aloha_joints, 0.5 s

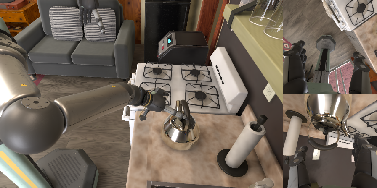R joints 46 101 -72 121 -15 -37 11, 523 -561 1061, 75 -30 -59, 26 95 -16, 126, tips 0 -73 145, 23 72 147, 0 71 147, -23 72 147. L joints 145 -6 -121 86 -55 57 -85, 480 -76 1278, 0 0 -100, 0 -100 0, 126, tips 0 76 145, 23 -74 147, 0 -74 147, -23 -74 147. Torso joints 828. Camera 51 -863 1640, 50 53 -68, 73 -68 0
[2.538, -0.101, -2.116, 1.507, -0.955, 0.998, -1.484, 1.00, 0.000, 0.076, 0.145, 0.023, -0.074, 0.147, 0.000, -0.074, 0.147, -0.023, -0.074, 0.147, 0.805, 1.770, -1.263, 2.119, -0.260, -0.642, 0.185, 1.00, 0.000, -0.073, 0.145, 0.023, 0.072, 0.147, 0.000, 0.071, 0.147, -0.023, 0.072, 0.147, 0.828]

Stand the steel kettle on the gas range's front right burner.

[2.537, -0.102, -2.116, 1.506, -0.955, 0.998, -1.485, 1.00, 0.000, 0.076, 0.145, 0.023, -0.074, 0.147, 0.000, -0.074, 0.147, -0.023, -0.074, 0.147, 0.897, 1.729, -1.029, 1.986, -0.707, -0.324, 0.053, 0.74, 0.000, -0.058, 0.145, 0.023, 0.051, 0.146, 0.000, 0.051, 0.146, -0.023, 0.051, 0.146, 0.828]
